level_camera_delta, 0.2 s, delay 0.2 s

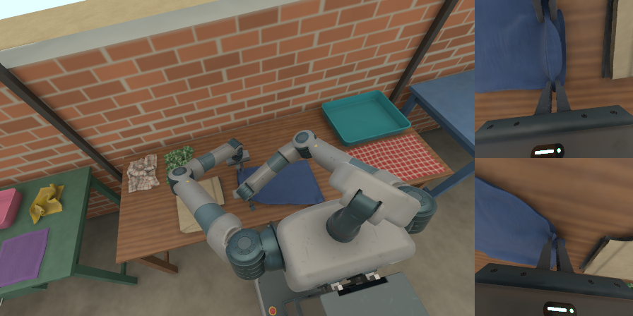R -85 1158 545, -7 91 42, -97 3 -23, 12. L -111 1162 694, 2 100 6, -97 3 -23, 10. Base. Camera 1198, -9 83 56, 99 11 0

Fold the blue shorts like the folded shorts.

R532464506498500510494 L531464506497500511496 B500500500
